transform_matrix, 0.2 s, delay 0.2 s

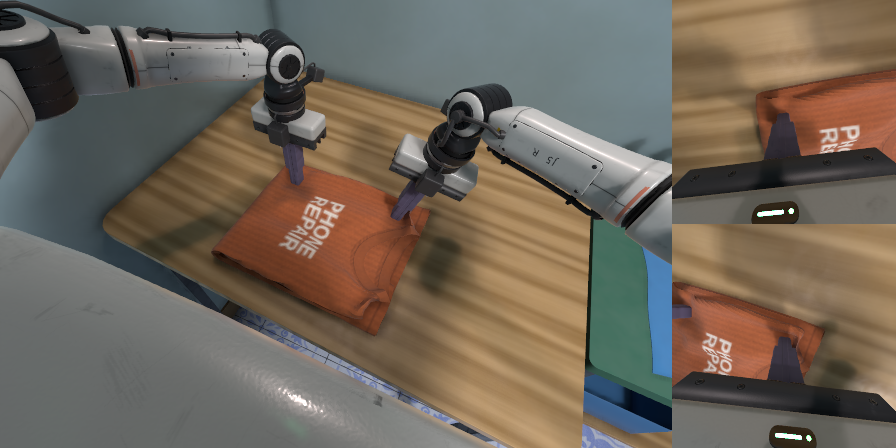R 538 74 822, 1 26 -97, 9 -96 -26, 0. L 540 303 821, 1 0 -100, -5 -100 0, 0. Base. Head 24 54. Camera 135 29 1319, 53 24 -81, 41 -91 0
right matrix: 0.996 0.087 0.005 0.538 0.082 -0.962 0.260 0.074 0.028 -0.258 -0.966 0.822; gripper: 0.000
left matrix: 0.999 -0.050 0.006 0.540 -0.050 -0.999 0.001 0.303 0.006 -0.001 -1.000 0.821; gripper: 0.000
base: 0.000 0.000 0.000
head: 0.421 0.950

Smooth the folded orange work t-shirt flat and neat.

right matrix: 0.996 0.086 0.003 0.538 0.082 -0.963 0.257 0.058 0.025 -0.256 -0.966 0.819
left matrix: 0.999 -0.050 0.004 0.540 -0.050 -0.999 0.003 0.304 0.004 -0.003 -1.000 0.818
base: 0.000 0.000 -0.001
